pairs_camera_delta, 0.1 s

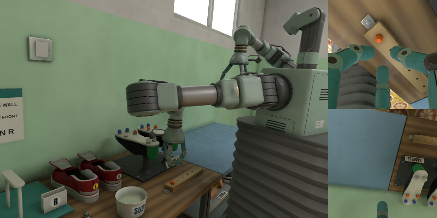R 369 -133 1124, -6 98 17, -86 4 -51, 142, tips 0 -82 147, 71 41 147, -71 41 147. L 33 218 912, -6 98 16, -66 -17 73, 25, tips 0 20 146, 18 -10 146, -18 -10 147. Base. Camera 483, 6 -98 -17

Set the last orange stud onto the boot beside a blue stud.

R: position x=+0 y=+0 z=+0 rotation rx=+0.0 ry=+0.0 rz=+0.1 | L: position x=+5 y=+50 z=+3 rotation rx=+0.8 ry=-12.8 rz=-2.3 grip=+1 thumb thumb_x=+0 thumb_y=-1 thumb_z=+0 index index_x=+0 index_y=+0 index_z=+0 middle middle_x=+0 middle_y=+0 middle_z=+0 | base forward=+0 left=+0 turn_left=+0.0
